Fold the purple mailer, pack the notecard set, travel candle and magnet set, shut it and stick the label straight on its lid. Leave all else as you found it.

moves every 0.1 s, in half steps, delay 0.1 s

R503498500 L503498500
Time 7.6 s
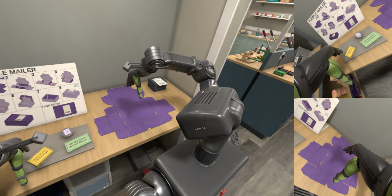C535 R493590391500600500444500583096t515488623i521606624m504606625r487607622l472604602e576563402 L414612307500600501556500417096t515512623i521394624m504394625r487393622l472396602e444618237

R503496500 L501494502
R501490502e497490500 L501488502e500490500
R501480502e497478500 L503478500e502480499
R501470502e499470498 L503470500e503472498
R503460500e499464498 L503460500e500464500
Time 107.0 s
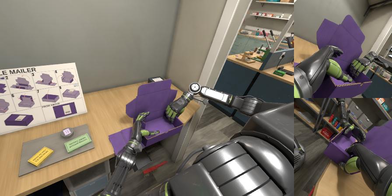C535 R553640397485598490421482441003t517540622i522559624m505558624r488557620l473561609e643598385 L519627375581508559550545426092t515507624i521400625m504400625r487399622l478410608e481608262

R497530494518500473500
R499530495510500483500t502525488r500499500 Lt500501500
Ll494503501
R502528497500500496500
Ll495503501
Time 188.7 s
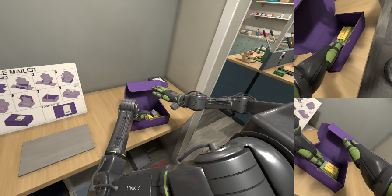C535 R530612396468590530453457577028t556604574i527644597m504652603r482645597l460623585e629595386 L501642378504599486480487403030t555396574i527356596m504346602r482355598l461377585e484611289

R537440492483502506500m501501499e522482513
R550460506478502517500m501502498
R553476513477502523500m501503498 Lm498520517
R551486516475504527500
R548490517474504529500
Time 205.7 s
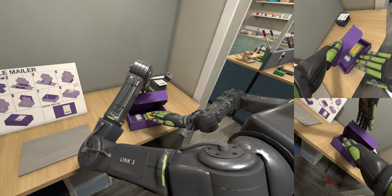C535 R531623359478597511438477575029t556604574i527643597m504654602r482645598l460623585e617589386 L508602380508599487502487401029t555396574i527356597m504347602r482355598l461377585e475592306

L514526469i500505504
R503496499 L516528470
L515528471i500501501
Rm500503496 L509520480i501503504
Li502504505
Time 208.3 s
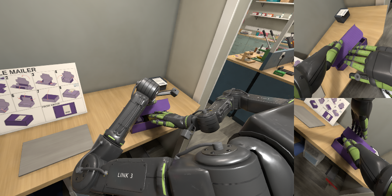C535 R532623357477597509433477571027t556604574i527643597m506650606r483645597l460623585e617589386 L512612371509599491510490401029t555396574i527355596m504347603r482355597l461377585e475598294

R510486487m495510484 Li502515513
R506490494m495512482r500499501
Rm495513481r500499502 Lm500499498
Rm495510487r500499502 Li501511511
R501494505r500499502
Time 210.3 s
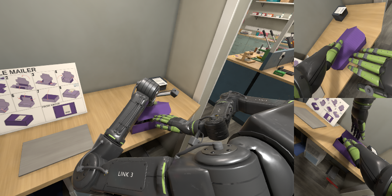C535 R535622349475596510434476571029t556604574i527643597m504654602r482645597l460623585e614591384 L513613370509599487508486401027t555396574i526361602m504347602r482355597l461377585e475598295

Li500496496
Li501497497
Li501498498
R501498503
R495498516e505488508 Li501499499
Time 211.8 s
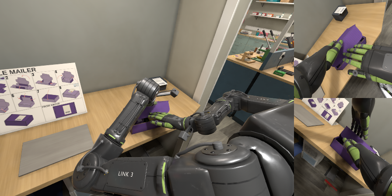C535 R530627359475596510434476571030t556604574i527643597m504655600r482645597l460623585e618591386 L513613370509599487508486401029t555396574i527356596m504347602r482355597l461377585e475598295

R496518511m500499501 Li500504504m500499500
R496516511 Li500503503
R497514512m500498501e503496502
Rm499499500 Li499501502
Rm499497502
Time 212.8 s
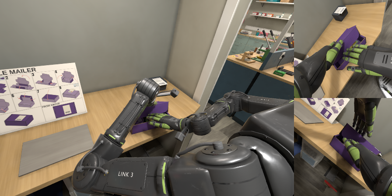C535 R529632363475596511434475571028t556604574i527643597m505652602r482645597l460623585e620591386 L513613369509599487508486401028t555396574i526358598m504346602r482355597l461377585e475598295

R501508498 L507508483
R503508499m498500501 L507508483i501500500
R503510499 L508508486m500503503
R502512501m499500501 L507510488m500503503
R502514501 L506510490m500502502
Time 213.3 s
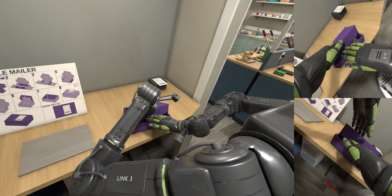C535 R529635363475596510434476571028t556604574i527643597m504651604r482645597l460623585e620593385 L514616366509599487509486401030t555396574i527356596m504346602r482355597l461377585e475599291

R502512501m499501499 L506510490i500501501m501500500
R503508499m499502498 L506510490i500501501m501500499
R504504498m499503497 L508510491
R505502496 L508512491
R503500495m499503496 L508512491
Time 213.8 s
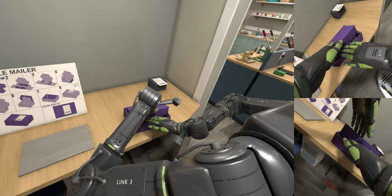C535 R529638363476596510434476571028t556604574i527643597m504652604r482645597l460623585e621594384 L515619364509599487509487401031t555396574i527355595m504345599r482355597l461377585e475600288

Li500502503r500499499
Rm499503496
R503498499 Li500503503r500501501
Rm500503497 Lm501503503r500500499
L502502497m501503504r500500499
Rm500503496 L504508493r500501500
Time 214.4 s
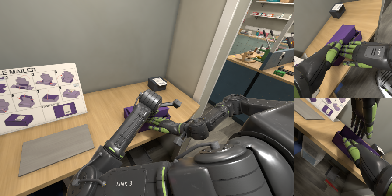C535 R529638362476596510434476571029t556604574i527643597m504653603r482645597l460623585e621595384 L515620363509599487509487401030t555396574i526356596m504345599r482355597l461377585e475601287

R509494493 L507516488r500501501
R532480470m500504495e503498502 L506520485i500502503m500504505
R557468455e511498504 L505522487i500502503m500505506
R575462475m500501500e537492512 L504522489i500500501m500505506
R586464504m500498503e566484523 L505522491i500499499m500505506
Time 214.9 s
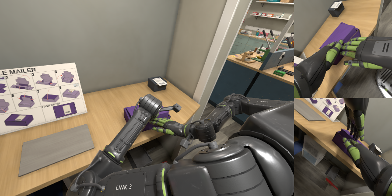C535 R535635357475596510434475571030t556604574i527643597m504656599r482645597l460623585e622595385 L516625361509599487508486401029t555396574i527358599m505346601r482355597l461377585e475602283

R589462522500502500500e580474526 L503522495i500499498
R582460535503504502500e579468524 L504522498i500498497
R559454549513506505500m500499501 L502522497i500497497
R539452560521510508500 L502522497
R522452564525512513500 L500514496m500503503
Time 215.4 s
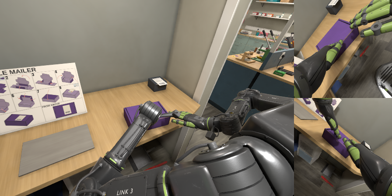C535 R556624364473595516437470572029t556604574i527643597m504654602r482645597l460623585e641588390 L516631360509599488508487401028t555396574i526358599m504347603r482355597l461377585e476603280

R511454567527512514500 Li500499498
R508454570527514514500e521474508 Li501500500
R508454570527514514500e519474507 Li500501501
R507454567527514514500e520478505 Li500501501
R507458562525512513500e516484500 Lm499505506
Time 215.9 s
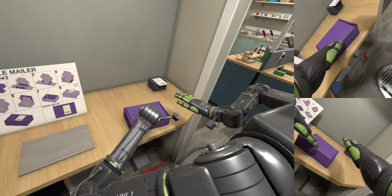C535 R559611383466584541451446569029t556604574i527643597m504653602r482645597l460623585e650581392 L516632359508599490508489401030t555396574i527356596m505346601r482355597l461377585e476604278

R505476535517508507500
R503492511
hold
hold
hold
L501500498m499506506
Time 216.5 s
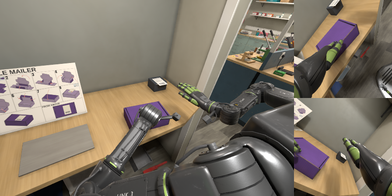C535 R560605392464576554458435564029t556604574i527643597m504653602r482645597l460623585e652579393 L516632359508599490508489401030t555396574i527357597m504346601r482355597l461377585e476604278

L502472497
L500442496
L483436497497508498500
L459450499499514497500m500499499
L438468503502520497500m501496496
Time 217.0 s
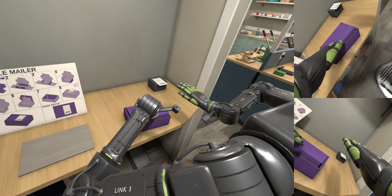C535 R560605392464576554458436564029t556604574i527643597m504653602r482645597l460623585e652579393 L514622359509599487504487401027t555396574i527357597m504351607r482355597l461377585e474600281

L427480506502524497500
L422488510502524497500m500497497
L421488511504524498500
L422488510504524498500m500499499
L423488508504526498500
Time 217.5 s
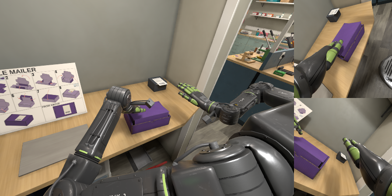C535 R560605392464576554458436564029t556604574i527643597m504653602r482645597l460623585e652579393 L493617362509599487482489402029t555396574i527357597m504347602r482355597l461377585e468591275

L423488508505526496500
L423490508504524498500
L425490509504524498500
L424488511502524497500
L424488511501524498500
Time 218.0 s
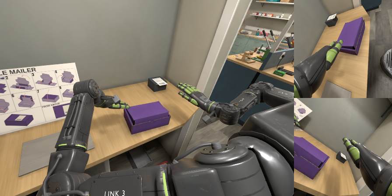C535 R560605392464576554458436564029t556604574i527643597m504653602r482645597l460623585e652579393 L471615364511599489460494409029t555396574i527357597m504346602r482355597l461377585e467588278

L430490508503524499500
L459492503503516499500
hold
hold
hold
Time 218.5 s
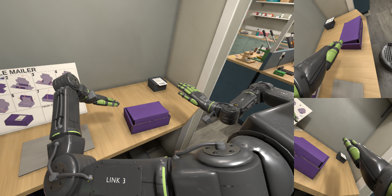C535 R560605392464576554458436564029t556604574i527643597m504653602r482645597l460623585e652579393 L459613366511599489447496415029t555396574i527357597m504346602r482355597l461377585e467585287

hold
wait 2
L501496498
hold
L504496498
hold
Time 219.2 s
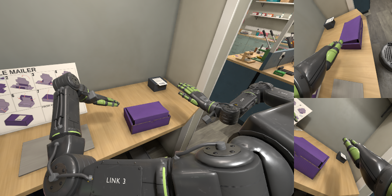C535 R560605392464576554458436564029t556604574i527643597m504653602r482645597l460623585e652579393 L459613366510599489447496415029t555396574i527357597m504346602r482355597l461377585e467585287

hold
L539498493498486503500
L578498486497472505500
L592498482497468505500
L594496483496468502500
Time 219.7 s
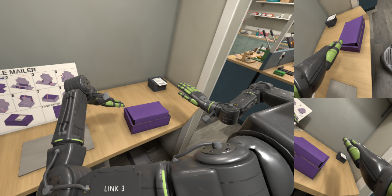C535 R560605392464577554458436564029t556604574i527643597m504653602r482645597l460623585e652579393 L469613364509599488459493409029t555396574i527357597m504346602r482355597l461377585e466587281

L593498485496468502500
L591500484495468504500
L591500484495468504500
L591498484496468502500
L593500485496468502500
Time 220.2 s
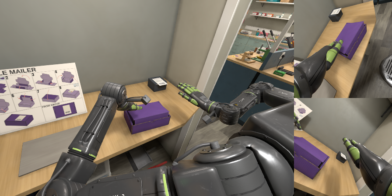C535 R560605392464577554458436564029t556604574i527643597m504653602r482645597l460623585e652579393 L494613360509599487489488401029t555396574i527357597m504346602r482355597l461377585e467588274

L590504489495470504500
L587520503498478503500
L575536514499488502500
L547538511
L517530503
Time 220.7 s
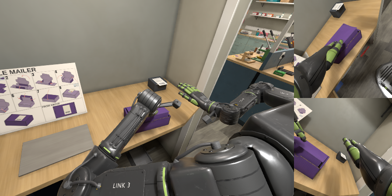C535 R560605392464577554458436564029t556604574i527643597m504653602r482645597l460623585e652579393 L515619360509599487509486401029t555396574i527357597m504346602r482355597l461377585e472597284

L502526497
L501526494
L501526494
L503524495
L502526497m499501501
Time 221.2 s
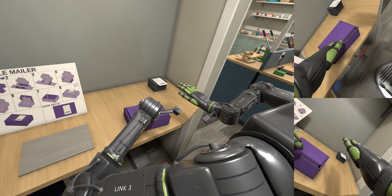C535 R560605392464576554458436564029t556604574i527643597m504653602r482645597l460623585e652579393 L516627359509599487509486401030t555396574i527357597m505346601r482355597l461377585e474600282

L502526497m499502502
L502526497
L502524497
Lm499503504
L501514498m499504504r500501502
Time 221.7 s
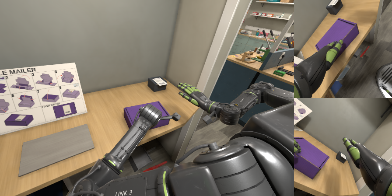C535 R560605392464576554458435564029t556604574i527643597m504653602r482645597l460623585e652579393 L516632359508599489509489401031t555396574i527357597m505343597r482354596l461377585e474602278

Lm499505506r500501502
hold
Lm499507509
Rt510492504i499495505m500498502 Lr500502502
Rt523467521i497487514m500488511r501495506l501499502 Lm499506507
Rt514437538i495472522m500473518r503485514l504496506 Lm499508509
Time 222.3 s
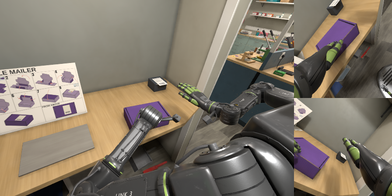C535 R560605392464576554458435564030t557603575i527642598m504653603r482645597l460623585e652579393 L516633359508599491509490401031t555396574i527357597m504344598r482355597l461377585e475602277

Rt480415545i495470520m500465517r504478517l507489512 Lm499508509
Rt441414530i497480512m500470512r504475515l509488512
Rt450446512i499490504m500482505r502483509l508487511 L500510496m499508510r501501501
Rt467471499m500490502r501485506l505492506 Lm499509510
Rt488489497i500498501 Lm499509510
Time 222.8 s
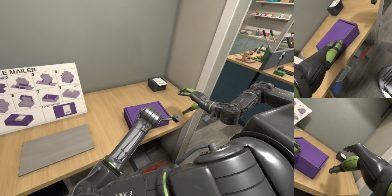C535 R560605392464576554458435564096t528499626i521608623m504612625r487616618l470610599e652579393 L516633359508599491509491401030t555396574i527357597m505344599r482355597l461377585e474602277

Rt493495498l501499501 Lm499510510
R500500504t497506500i500494501m500494500r500493501l501496502 Lm499510510r500501501
R499504537503500502500t498516501i500485501m500487500r500487501l501491505
R501508577505502503500t499516501i500486501m500487500r500487500e536482498 Lm498510511
R502510599507504504500t500514500i500488500m500487500r500488500l500494503e540480498
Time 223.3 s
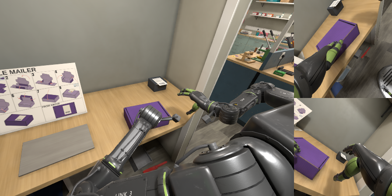C535 R560606395464576554459435563089t515496624i521598625m504601625r487601622l472601604e654579392 L516632359508599491509491401030t555396574i527357597m505345600r483356598l461377585e474602277

R501510600506504506500t500513500i500488500m500488500r500489500l500491503e530486497 Lm498511512
R499510599506504506500t500513500i500488500m500488500r500488500l500490503e523490497
R499508599507502504500t500512500i500488500m500488500r500488500l500490502e513492498 Lr500500501
R499508599507504504500t500504500i500495500m500488500r500488500l500486500e507496500 Lr500499500
R499510599507504504500t500502500i500495500m500495500r500495500e497500501 Lm499511511
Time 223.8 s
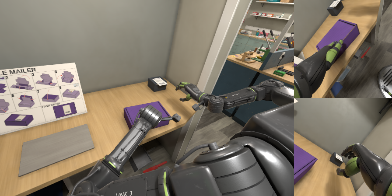C535 R560609423463571560463430561047t515517624i521578625m504581625r487582622l472586609e661575392 L516632360508599492509491401030t555396574i527357597m504345600r483356598l461377585e474602277

R497510598507504504500t500502500i500496500m500495500r500495500l500497500e492502502 Lr500499498
R497510598506502506500l500498500e485506502 Lm499512512r500498498
R496514597506502506500t500505499i500497499e477510503
R493520594507504504500t500501500i500499500e466516503 Lm499512512r499498497
R482534585505502503500e450524503 Lr500500499
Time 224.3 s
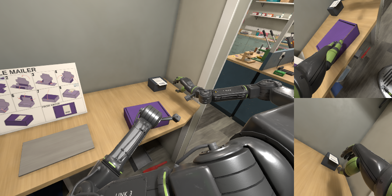C535 R559612450462566565468425558035t515521624i521572625m504572625r487573622l472576609e658576392 L516632360508599492509491401030t555396574i527357597m504346601r483354596l461377585e474602277

R470548575i500501500e436532499 Lm499513512r500501501
R464558569502500501500e419542496
R463560562e413540490 Lm499513512
R476540537 Lm498513513r500501501
R490514513 Lm499514513
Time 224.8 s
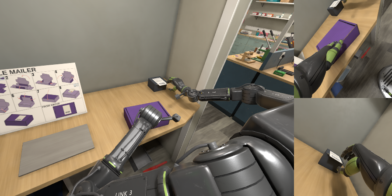C535 R552625472462564567469423556036t515521624i521572625m504572625r487573622l472575609e640584392 L516632360508599492509491401029t555396574i527357597m504346601r482354597l461377585e474602277

Lm498514514
L502512492488500497500
hold
R499498497 L501514494m499514513
hold
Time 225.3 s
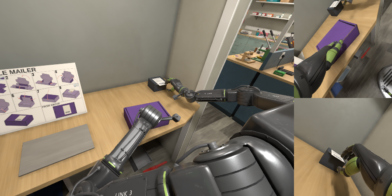C535 R551627473462564567469423556036t515521624i521572625m504572625r487573622l472575609e637585391 L516632360508599492508491401029t555396574i527357597m504346601r482355597l461377585e474601277

Lm499514513
hold
L501506494
L501498494
L501494494
L501494494
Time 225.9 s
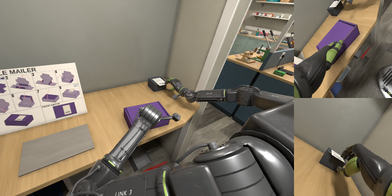C535 R551627473462564567469423556036t515521624i521572625m504572625r487573622l472575609e637586391 L516631360508599491508490401029t555396574i527357597m504348603r482355597l461377585e474601278

L502496492
L502494492m500510509
L501494494m500508508
L500494496m500507507
L502492497m500503503
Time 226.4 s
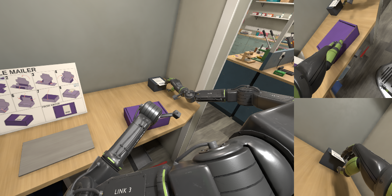C535 R551627473462564567469423556036t515521624i521572625m504572625r487573622l472575609e638585391 L516629359509599488508488401026t555396574i527357597m504354609r482355597l461377585e474601279

L502490497m500501501
L501490498m500499499
L501488498m500497497
L503480499m500495495
L503476499m500494493
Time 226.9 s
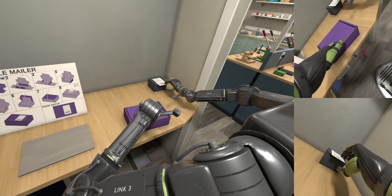C535 R551627473462564567469423556036t515521624i521572625m504572625r487573622l472575609e638585391 L516627359509599487508486401026t555396574i527357597m504354610r482355597l461377585e474600281

L501482498m501494494
hold
hold
hold
R495498513t500505500i500496500m500496500r500495500l500495500 L466490503501512498500
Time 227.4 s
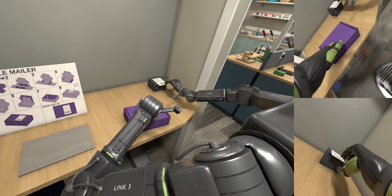C535 R551627473462564567469423556036t515521624i521572625m504572625r487573622l472575609e638585391 L516624359509599486508486401029t555396574i527357597m505346602r482355597l461377585e473599282

R485500529 L428484508504524498500
R481500533m500496500r500495500l500495500 L411482510505526496500
R479500532t500504500i500496500m500496500r500495500l500495500 L410482507505526496500
R481500533t500504500m499496500r500495500l500495500 L414480507505528496500
R485500529t500504500i500496500m499496500r500495500l500495500 L416480508505528496500
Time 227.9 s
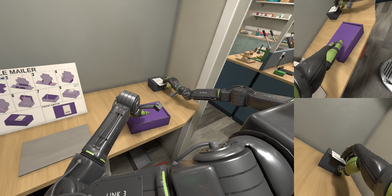C535 R547628480462564567469423556026t515526624i521568625m505567625r487567622l472569609e627587390 L499621361509599487489488401029t555396574i527357597m505346602r482355597l461377585e468591274

R494498518t500504500i500496500m500495500r500495500l501495500 L413480509504528498500
Rt500504500i500496500m500495500r500495500l501495500 L416480508504526498500
Rt500504500i500496500m500495500r500494500l500495500 L418480509504528498500
Rt500504500i500496500m500495500r500494500l500495500 L416480508504528498500
Rt500504500i500496500m500495500r500494500l500495500 L419482508504528498500
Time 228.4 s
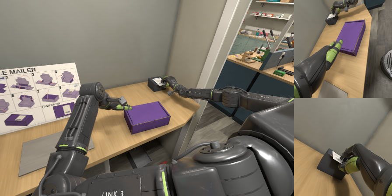C535 R544629485462564567469423556013t515533624i521561625m504560625r487559622l473560609e617587387 L475616364510599488464493407029t555396574i527357597m505346602r482355597l461377585e466586276

Rt500504500i500496500m501500500r500494500l500495500 L421482507502526497500
Rt500505500i500496500m500500499l500495500 L453488505501516498500
Rt500501499i500496500r500499499l500497500
R504498498t500503499i501500500r500498499l501500500
Rt501508498i500497499m500498500r501498499l500501500 L503498499
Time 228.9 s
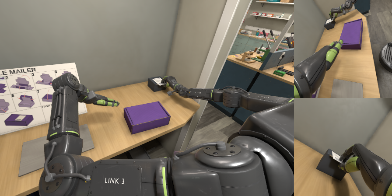C535 R544628485462564567469423556007t515535625i521557626m504558625r487554623l472553609e617587387 L459613366511599489448496415029t555396574i527357597m505346602r482355597l461377585e466584286

Rt500508498
Rr501497499
R502498497t500506498i499495498m500498499
R503486495t500506499i499494498m500497499r500496498
R506470494
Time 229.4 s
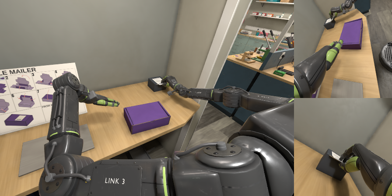C535 R544628485462564567469423556002t515540623i521556625m504557625r488554622l472554609e617587387 L459613366510599489448496415029t555396574i527357597m505346602r482355597l461377585e466584286

R507458492t501506498i500494498r500497499l500499500
R507452492t501508497i500493497m500497499
R505442491t501508497i500493498l500498500e527468518
R503432488t501509497i500493498m500496499r500499500e530460520
R497436473502502501500t501511496e529462517
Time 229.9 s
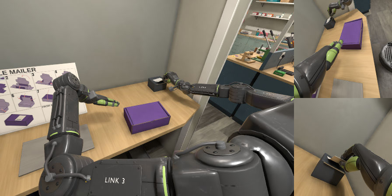C535 R545618484462564567469423556000t515542623i521553624m504555624r488550621l472553609e627581392 L459613366510599489448496415029t555396574i527357597m505346602r482355597l461377585e466584285

R490450454503502502500t501512496i499492497
R482472429503502502500m501496498r500499500
R474488410505502503500m501495498
R471498404505502503500t501512495i500491496l501499500
R471498404505502503500r500499500e493512496
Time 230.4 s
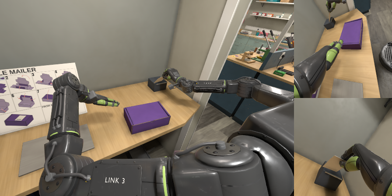C535 R540607469462561569471421554000t515542623i520553625m504554625r487549621l472552609e635576394 L459613366510599489448496415029t555396574i527357597m505346602r482355597l461377585e466584285

R469500403505504503500e482514494 L503498499
R469500403507504504500e473522491
R468500402507502504500e469524489
R469498403505502503500e466522487
R469500403505502503500e458524484
